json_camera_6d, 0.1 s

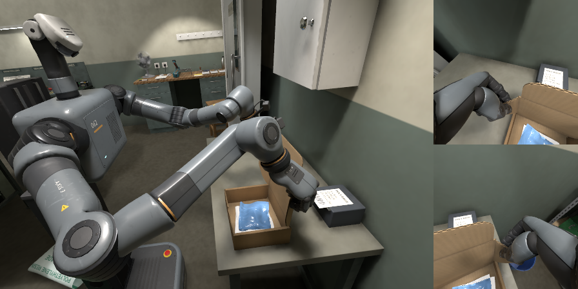R 206 132 524, 14 62 78, 77 42 -47, 0, tips 16 39 124, 24 53 125, 6 54 124, -13 54 120. L 186 29 726, 15 99 1, -65 11 -75, 0, tips 15 -39 123, 24 -52 124, 6 -55 124, -13 -42 57. Base. Camera 589, -8 -88 -47
{"right": {"position": [0.206, 0.132, 0.524], "rotation": [0.619, -0.666, 0.417, 0.773, 0.422, -0.474], "gripper": 0.000, "thumb": [0.016, 0.039, 0.124], "index": [0.024, 0.053, 0.125], "middle": [0.006, 0.054, 0.124], "ring": [-0.013, 0.054, 0.120]}, "left": {"position": [0.186, 0.029, 0.726], "rotation": [0.745, -0.106, -0.659, -0.650, 0.110, -0.752], "gripper": 0.000, "thumb": [0.015, -0.039, 0.123], "index": [0.024, -0.052, 0.124], "middle": [0.006, -0.055, 0.124], "ring": [-0.013, -0.042, 0.057]}, "base": [0.000, 0.000, 0.000]}

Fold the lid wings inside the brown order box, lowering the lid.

{"right": {"position": [0.203, 0.130, 0.530], "rotation": [0.720, -0.621, 0.311, 0.669, 0.502, -0.548], "gripper": 0.000, "thumb": [0.020, 0.066, 0.112], "index": [0.023, 0.037, 0.118], "middle": [0.006, 0.048, 0.121], "ring": [-0.013, 0.051, 0.119]}, "left": {"position": [0.183, 0.034, 0.720], "rotation": [0.824, -0.185, -0.535, -0.529, 0.088, -0.844], "gripper": 0.000, "thumb": [0.021, -0.064, 0.112], "index": [0.023, -0.042, 0.120], "middle": [0.006, -0.041, 0.117], "ring": [-0.013, -0.042, 0.057]}, "base": [0.000, 0.000, 0.000]}
